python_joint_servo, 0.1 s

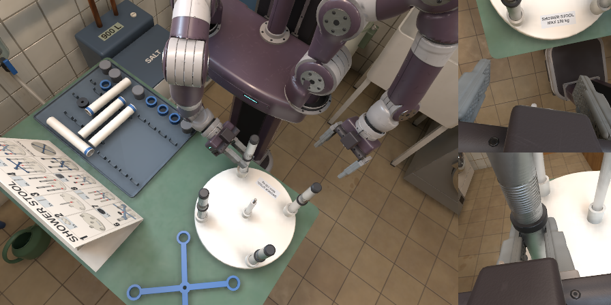R joints -34 56 33 111 -53 -81 -17, 244 149 131, -3 94 -35, 100 3 0, 24. L joints 92 -5 34 139 46 31 -157, 137 341 239, 37 -15 -92, -37 -93 0, 94. Torso joints 826. Base. Camera 618 258 968, -39 -18 -90, -60 79 10
right.servo_j([-0.594, 0.985, 0.567, 1.945, -0.928, -1.417, -0.303])
right.gripper.move(0.024)
left.servo_j([1.600, -0.094, 0.591, 2.421, 0.801, 0.540, -2.734])
left.gripper.move(0.094)
torso.move(0.826)
base.move(0.000, 0.000, 0.000)

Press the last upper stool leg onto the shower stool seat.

right.servo_j([-0.592, 0.985, 0.570, 1.945, -0.933, -1.422, -0.300])
right.gripper.move(0.000)
left.servo_j([1.599, -0.096, 0.585, 2.424, 0.796, 0.542, -2.727])
torso.move(0.825)
